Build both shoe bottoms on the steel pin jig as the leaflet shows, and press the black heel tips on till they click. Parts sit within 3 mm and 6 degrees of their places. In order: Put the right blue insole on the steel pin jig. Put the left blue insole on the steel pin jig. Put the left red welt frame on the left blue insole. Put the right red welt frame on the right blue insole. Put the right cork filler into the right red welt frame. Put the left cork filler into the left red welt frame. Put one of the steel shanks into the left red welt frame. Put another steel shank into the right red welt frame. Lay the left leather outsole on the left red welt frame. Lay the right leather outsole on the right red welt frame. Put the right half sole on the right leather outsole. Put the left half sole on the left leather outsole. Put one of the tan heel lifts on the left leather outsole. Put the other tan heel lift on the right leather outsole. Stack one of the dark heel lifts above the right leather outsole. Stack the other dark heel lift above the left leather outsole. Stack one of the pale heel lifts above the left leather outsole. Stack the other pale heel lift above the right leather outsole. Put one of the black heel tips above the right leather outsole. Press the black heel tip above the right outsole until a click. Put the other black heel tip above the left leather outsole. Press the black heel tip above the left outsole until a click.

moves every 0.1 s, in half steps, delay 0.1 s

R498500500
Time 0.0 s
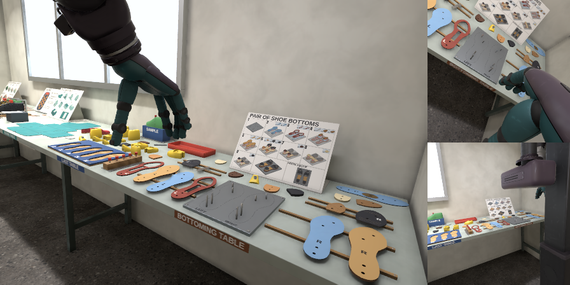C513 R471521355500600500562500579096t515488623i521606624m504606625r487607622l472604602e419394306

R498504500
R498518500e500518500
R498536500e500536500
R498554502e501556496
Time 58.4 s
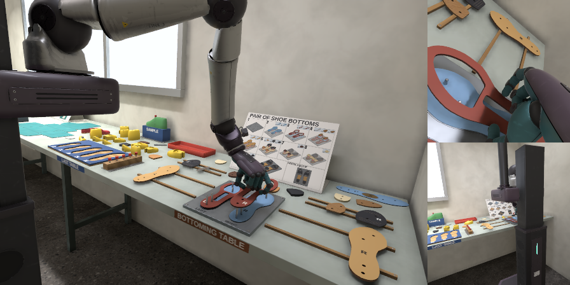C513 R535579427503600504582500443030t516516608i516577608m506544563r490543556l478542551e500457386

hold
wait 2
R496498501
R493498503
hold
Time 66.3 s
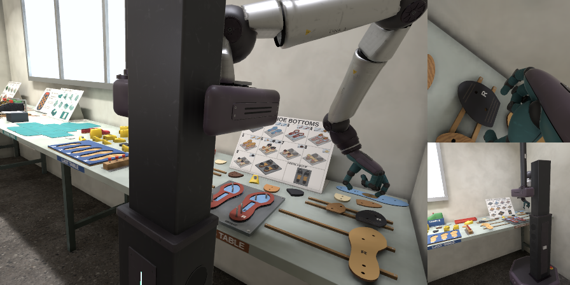C513 R620574428499600499580501439040t515509615i515584616m506544574r490540566l479539559e590453388

R438556540500530498500
R448546532500524498500
R465528519500516498500e503540525
R482514508
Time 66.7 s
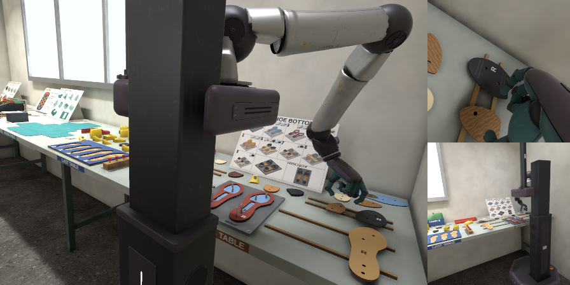C513 R611582434500600500569500428040t515509615i515584616m506544574r490540566l479539559e592462396

hold
R498500500
hold
hold
R497516505
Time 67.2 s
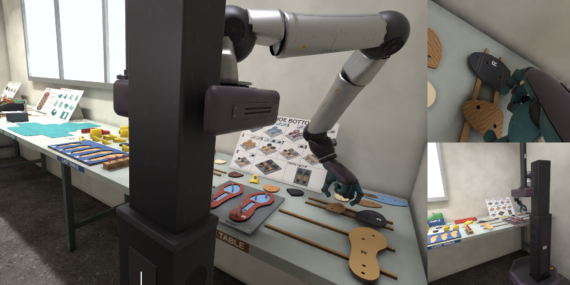C513 R610583434500600500568500427040t515509615i515584616m506544574r490540566l479539559e592464397

R496534509
R496544509
R495540505
R498528502
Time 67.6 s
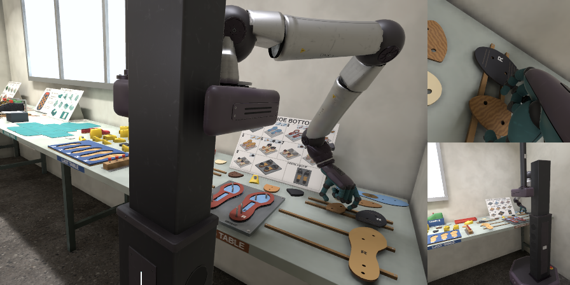C513 R610589436500600500568500427040t515509615i515584616m506544574r490540566l479539559e592469399

R498520500
hold
hold
hold
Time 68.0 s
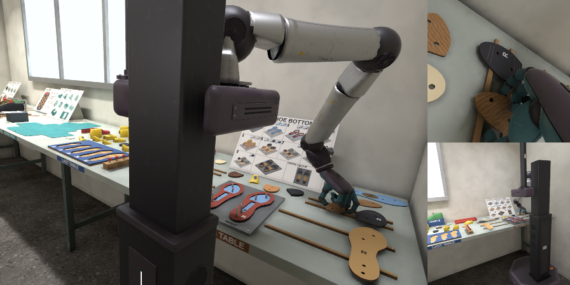C513 R610592436500600500568500427040t515509615i515584616m506544574r490540566l479539559e592471400

Rt500503496i500496493
Rt501506493
R498500500t501505493i501496493
Rt501504495i501496497
Rt501504497i501495498
Rt500502500i500499500
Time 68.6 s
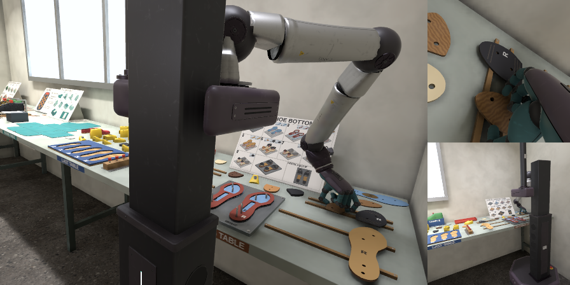C513 R610592436500600500568500427031t516515608i516578608m506544574r490540566l479539559e592471400

Rt500503500i500496500m500500498r500500499l500501499
Rt499505500i500494499m500500497r500500497l501500497
Rm500500497
Rt500505499m500500497r500500497l501500497
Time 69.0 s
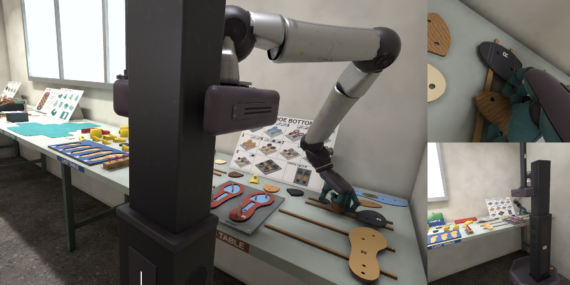C513 R610592436500600500568500427030t516516608i516578609m506544572r491540564l479539557e592471400

Rm500500497r500500497l501500497
Rm500500497
Rm500500497r499500497l500500498
hold
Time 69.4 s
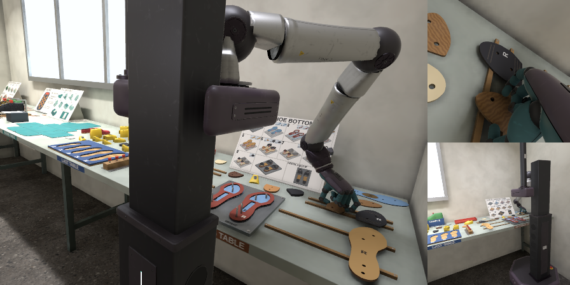C513 R610592436500600500568500427030t516516607i516578609m506544567r490540560l479539554e592471400

Rm500500497r500501497l500501498
hold
Rm500500497r500501498
Rm500501498r499501499l500501499
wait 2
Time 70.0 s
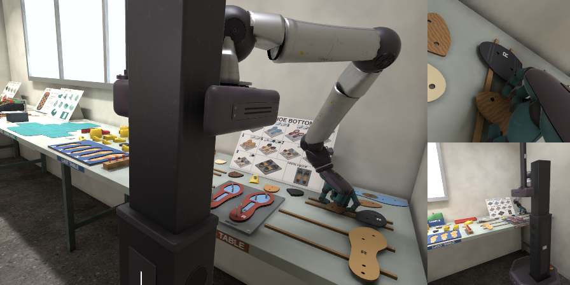C513 R610592436500600500568500427030t516516607i516578609m506545564r490541557l479541552e592471400

R498482498m500501499r500501499l500501499
R498462498
R496430499
R490408500r500501499e497430475
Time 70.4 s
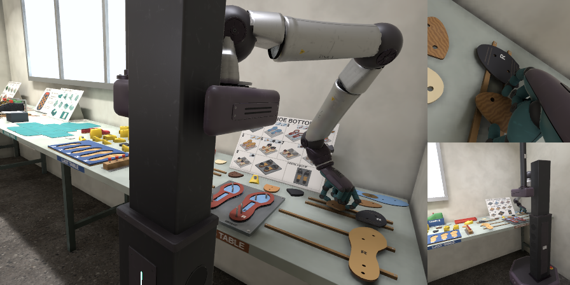C513 R610587436500600500568500427031t516516607i516578609m506545563r490542556l478542551e592467399

R458408504
R425426505
R392456508
R375480511
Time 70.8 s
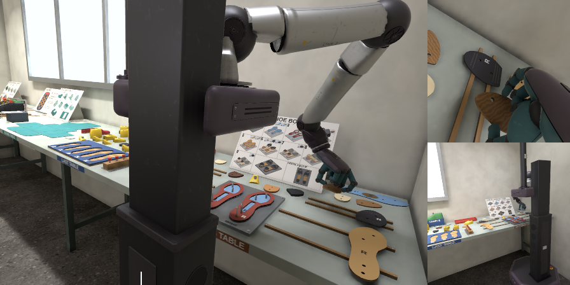C513 R599573437500600500568500427031t516516607i516578609m506545563r490543555l478542551e591456398

R367494511e498512540
R365500511e496526550
R365500511e495534554
R365500511
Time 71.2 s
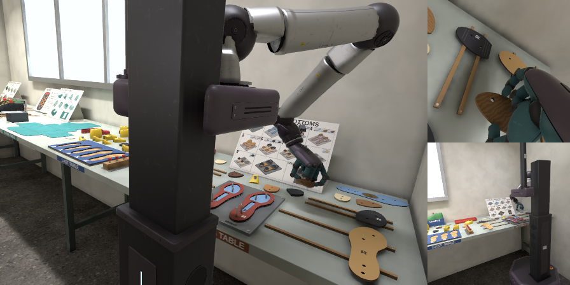C513 R576573439500600500568500427031t516516607i516578609m506545563r490543555l478542551e590459406

R367498511
R371502510
R390516508t501503500i501495498
R415530505
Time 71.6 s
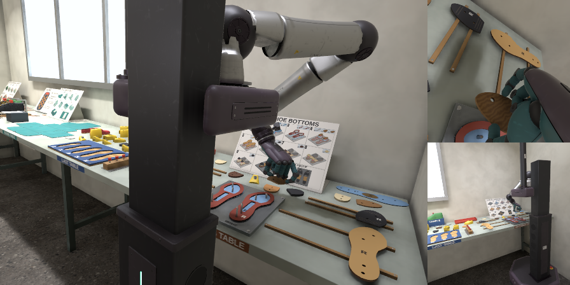C513 R554573441500600500568500427031t516516607i516578609m506545563r490543555l478542551e587466419

R450528504
R477518501e495526515
Re500512498
hold
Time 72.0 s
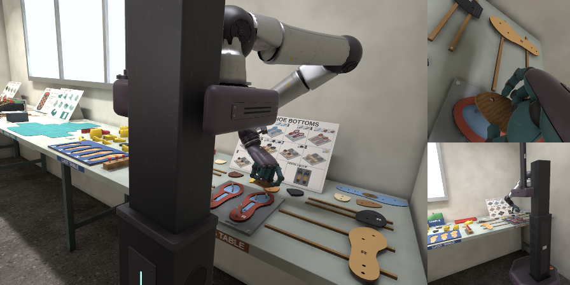C513 R548577441500600500568500427031t517516608i516578608m506545563r490543555l478542551e585472424

hold
Rt499504500
hold
hold
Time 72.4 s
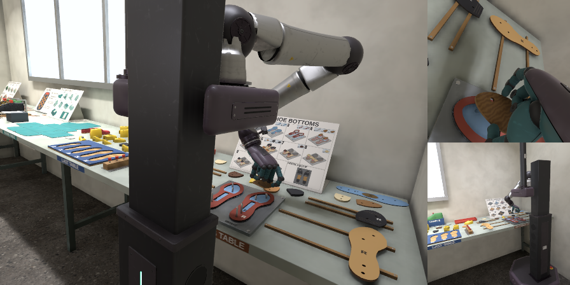C513 R548577441500600500568500427031t516516608i516578608m506545563r490543555l478542551e585472424

R498498498
hold
R499498496
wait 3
R496510501502496492500
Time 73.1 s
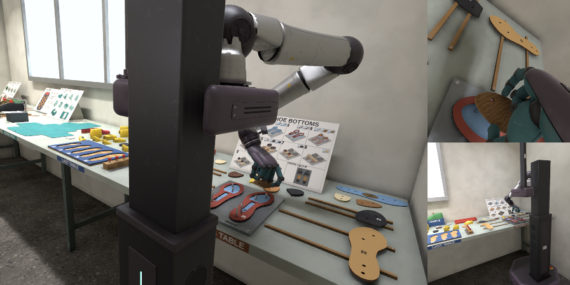C513 R548577441500600500568500427031t516516608i516578608m506545563r490543555l478542551e585472423

R491522502503492486500
R489536504501492484500
R491540502501492486500
R496530501
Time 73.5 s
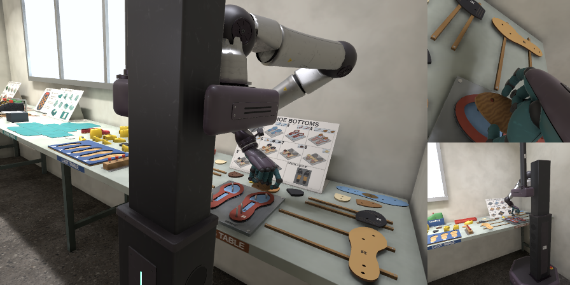C513 R547581442507600501571496430031t516516608i516578608m506545563r490543555l478542551e582477430

hold
hold
hold
R498500498
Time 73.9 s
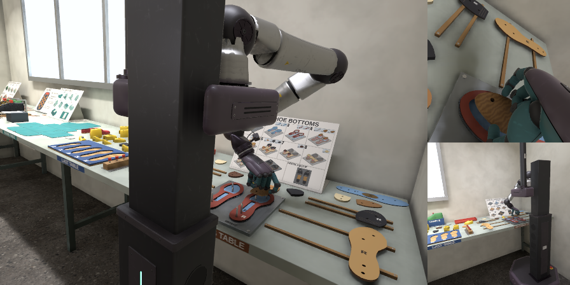C513 R547584442510600501572494431031t516516608i516578608m506545563r490543555l478542551e581479432

hold
R498502498
hold
hold
R500500500
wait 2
